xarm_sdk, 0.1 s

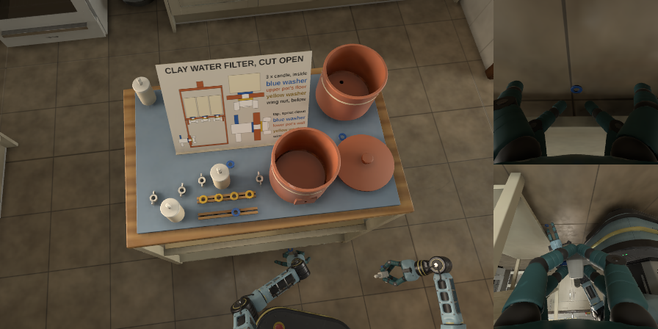R 433 -280 325, -25 65 -72, -94 -33 3, 0, tips 19 -5 130, 19 8 130, -19 18 131, -19 -18 131. L 460 89 53, 33 10 -94, -28 96 0, 112, tips 18 85 120, 19 -79 124, -19 -22 131, -19 22 131. Base. Camera 262 277 1941, 31 6 -95, 19 -98 0
right.set_servo_cartesian([433.4, -279.6, 325.4, 177.9, 44.0, -72.0])
right.set_gripper_position(0)
right.move_thumb(18.6, -5.4, 130.4)
right.move_index(18.6, 7.6, 130.5)
right.move_middle(-18.6, 18.3, 131.4)
right.move_ring(-18.6, -18.0, 131.1)
left.set_servo_cartesian([459.8, 89.4, 52.8, 180.0, 20.2, -163.9])
left.set_gripper_position(850)
left.move_thumb(18.4, 85.3, 120.2)
left.move_index(18.6, -79.2, 124.0)
left.move_middle(-18.6, -22.1, 131.4)
left.move_ring(-18.6, 22.1, 131.2)
base.move(0.0, 0.0, 0.0)

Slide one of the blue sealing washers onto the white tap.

right.set_servo_cartesian([433.3, -279.6, 325.5, 178.0, 44.0, -72.0])
right.move_thumb(18.6, -2.7, 129.5)
right.move_index(18.6, 4.3, 129.1)
right.move_middle(-18.6, 12.2, 129.7)
right.move_ring(-18.6, -12.8, 129.7)
left.set_servo_cartesian([463.8, 90.1, 42.2, 180.0, 20.0, -163.5])
left.move_thumb(18.4, 85.4, 120.9)
left.move_index(18.6, -82.5, 122.4)
left.move_middle(-18.6, -22.3, 131.4)
left.move_ring(-18.6, 22.2, 131.2)
